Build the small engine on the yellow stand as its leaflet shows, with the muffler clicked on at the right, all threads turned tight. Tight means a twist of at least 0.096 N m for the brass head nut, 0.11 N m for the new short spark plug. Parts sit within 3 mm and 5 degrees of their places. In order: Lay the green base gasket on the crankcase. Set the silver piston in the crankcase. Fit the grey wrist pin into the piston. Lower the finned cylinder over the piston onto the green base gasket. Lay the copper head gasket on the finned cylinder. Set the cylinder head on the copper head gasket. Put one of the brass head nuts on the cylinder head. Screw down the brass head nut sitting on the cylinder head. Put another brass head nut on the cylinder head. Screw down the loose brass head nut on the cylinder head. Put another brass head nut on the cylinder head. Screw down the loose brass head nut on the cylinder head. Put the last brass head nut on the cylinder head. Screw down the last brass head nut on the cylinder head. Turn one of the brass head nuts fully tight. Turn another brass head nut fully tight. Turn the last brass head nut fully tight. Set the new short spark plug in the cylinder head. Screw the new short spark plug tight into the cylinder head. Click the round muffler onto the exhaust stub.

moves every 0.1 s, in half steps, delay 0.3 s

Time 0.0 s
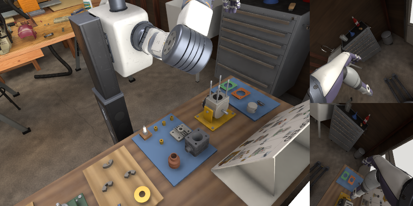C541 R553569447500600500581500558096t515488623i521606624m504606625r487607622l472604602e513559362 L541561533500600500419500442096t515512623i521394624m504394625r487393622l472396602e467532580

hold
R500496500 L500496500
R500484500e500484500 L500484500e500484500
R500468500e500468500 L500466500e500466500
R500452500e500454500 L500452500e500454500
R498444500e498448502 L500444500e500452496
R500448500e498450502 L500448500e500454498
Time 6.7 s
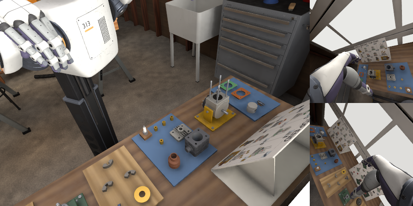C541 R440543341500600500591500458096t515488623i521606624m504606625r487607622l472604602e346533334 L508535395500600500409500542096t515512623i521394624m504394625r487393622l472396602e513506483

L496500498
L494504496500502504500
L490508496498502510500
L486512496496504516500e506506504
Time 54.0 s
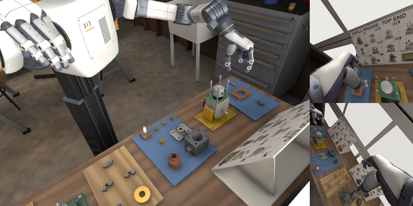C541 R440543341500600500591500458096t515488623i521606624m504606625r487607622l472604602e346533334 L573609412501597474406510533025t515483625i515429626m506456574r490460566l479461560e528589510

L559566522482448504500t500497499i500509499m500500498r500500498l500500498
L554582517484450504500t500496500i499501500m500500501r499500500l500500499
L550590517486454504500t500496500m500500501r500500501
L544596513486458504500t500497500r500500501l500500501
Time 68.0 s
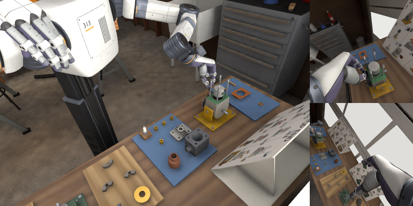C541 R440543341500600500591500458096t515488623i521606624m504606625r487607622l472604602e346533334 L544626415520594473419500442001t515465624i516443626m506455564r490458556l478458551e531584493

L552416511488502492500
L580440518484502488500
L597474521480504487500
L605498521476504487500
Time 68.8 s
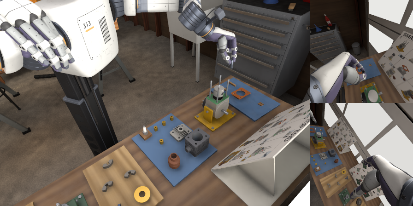C541 R440543342500600500591500458096t515488623i521606624m504606625r487607622l472604602e346533334 L570604419529584454416499445001t515465624i516443626m506455564r490458556l478458551e532573509

L556600511488502492500e486544518
L548606511488502492500e486544510
L542608507490502494500e486546502
L540610509490502494500e484552496
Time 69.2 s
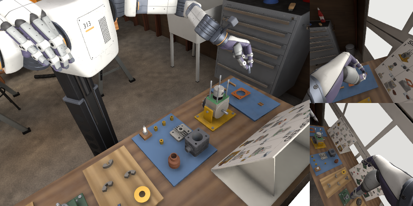C541 R440543341500600500591500458096t515488623i521606624m504606625r487607622l472604602e346533334 L586620422534576445416500446001t515465624i516443626m506455564r490458556l478458551e529582515

L538606507490502494500e484552490
L538604507490500494500e484548484
L532588505492500496500
L522566505494502496500
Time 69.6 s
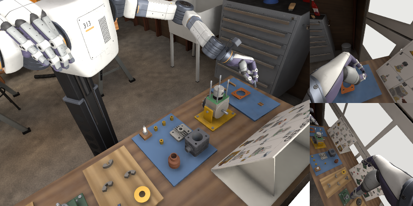C541 R440543341500600500591500458096t515488623i521606624m504606625r487607622l472604602e346533334 L595641424537571440415500448001t515465624i516443626m506455564r490458556l478458551e526591515

L510538502
hold
hold
hold
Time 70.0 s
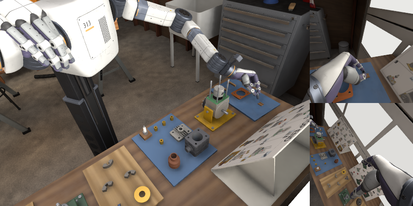C541 R440543341500600500591500458096t515488623i521606624m504606625r487607622l472604602e346533334 L600654425538567436414500449001t515465624i516443626m506455564r490458556l478458551e524598512

L500508500500498500500
L502514500
L500514502502498500500
L498510502504500502500
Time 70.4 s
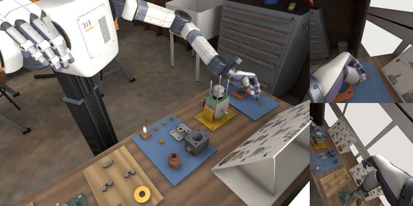C541 R440543341500600500591500458096t515488623i521606624m504606625r487607622l472604602e346533334 L600655425539567436414500448001t515465624i516443626m506455564r490458556l478458551e523598511

L498506502504500502500t502490497m500500499r499499500
L498504504506500504500
L498504504506500504500
L498504502506500504500
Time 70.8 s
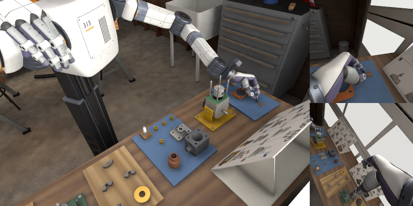C541 R440543342500600500591500458096t515488623i521606624m504606625r487607622l472604602e346533334 L600657425538568438415500448001t515465624i516443626m506455563r490458556l478458551e523599511

L498504502506500504500
L498504500506500504500
L500504500506500504500
L500504500506500504500
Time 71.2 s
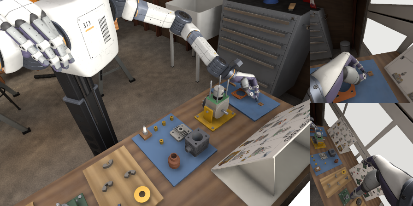C541 R440543342500600500591500458096t515488623i521606624m504606625r487607622l472604602e346533334 L599658426537572441415500447001t516465624i516443626m506455563r489457556l478458551e524598511

L500504500508500504500
L500504500508500504500
L500504500506500504500
L500504500506500504500
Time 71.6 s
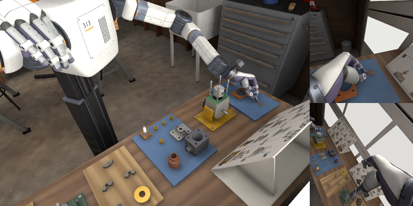C541 R440543342500600500591500458096t515488623i521606624m504606625r487607622l472604602e346533334 L599658426534576445415500447001t516465624i516443626m506455563r489457556l478458551e524597510

L500502500506500504500
L502502500506500504500
L502504500506500504500e506490492
L500504498506500502500
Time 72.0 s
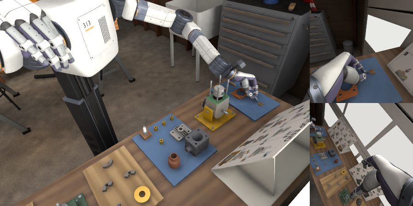C541 R440543342500600500591500458096t515488623i521606624m504606625r487607622l472604602e346533334 L598659427532579448415500448001t516465624i516443626m506455563r489457556l478458551e525596509

L500502498506500502500
L500502498506500504500
L502502498506500504500
L500504498506500504500t500491498
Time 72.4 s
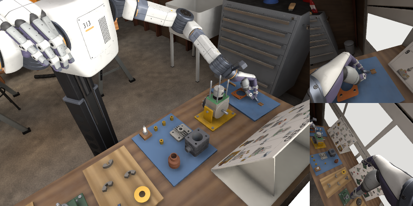C541 R440543342500600500591500458096t515488623i521606624m504606625r487607622l472604602e346533334 L598659427531582451415501447001t516465624i516443626m506455563r489457556l478458551e526595507

L500504498506500504500
L500504500506500504500
L502502500506500504500t499494498i501507498m500500501l501500501
L502502500506500504500t499498499i500502499m500501502r500500502l501501502
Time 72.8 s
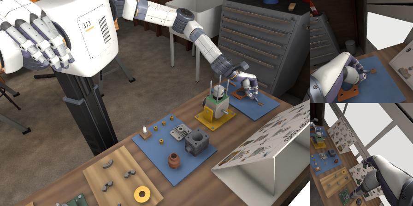C541 R440543342500600500591500458096t515488623i521606624m504606625r487607622l472604602e346533334 L598660427528584455415500447000t516464624i516444626m506455563r489457556l478458551e526594506

L502500500506500502500i500502499m500501503r500501503l501501502
L500500500506500502500t499498501i500501501m500501511r501502509l501503508
L500500500504500502500
L500502500504500502500t500497500r500501506l500501505
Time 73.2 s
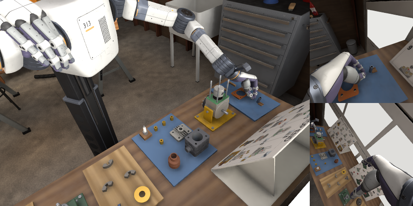C541 R440543341500600500591500458096t515488623i521606624m504606625r487607622l472604602e346533334 L598660427526587458415500447000t515461623i517448624m506456565r490458558l478459552e527594504

L502502500504500502500i501504499m500500501
L500500498504500504500t501492497i502509497m500500498r500500499l500499499
L500500500t501495498i501506498m500500497r500500497l501500497
Lm500500497l501500497
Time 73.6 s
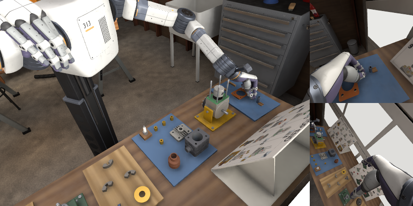C541 R440543341500600500591500458096t515488623i521606624m504606625r487607622l472604602e346533334 L598660427525588460415500448000t515460625i517448626m506456574r490460566l479461559e527593503

L500500500t500495499m500500497r500500497
Lm500500497l500499498
Lr500499498
hold
